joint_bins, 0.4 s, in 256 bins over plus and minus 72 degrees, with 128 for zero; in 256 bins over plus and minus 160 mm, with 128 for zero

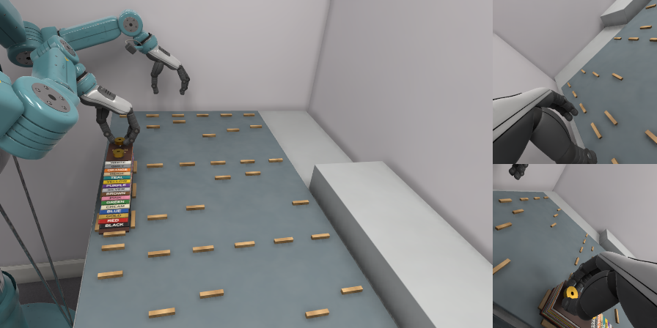R joints 51 -20 -92 80 10 -104 98, 334 171 87, 1 -1 -100, 100 -10 1, 17, tips 15 32 124, 23 64 125, 6 65 125. L joints 10 39 11 97 42 -71 -4, 472 459 104, 0 0 -100, -100 0 0, 66, tips 15 -7 124, 21 -87 126, 4 -87 125. Torso joints 363. Base. Camera 413 -629 512, 26 81 -52, 97 -24 10

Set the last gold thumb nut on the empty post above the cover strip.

132 138 126 140 132 142 111 56 127 120 130 129 132 129 128 133 130 128 128 128 128 128 128 128 174 128 128 128 128 128 128 128 128 128 128 128 128 128
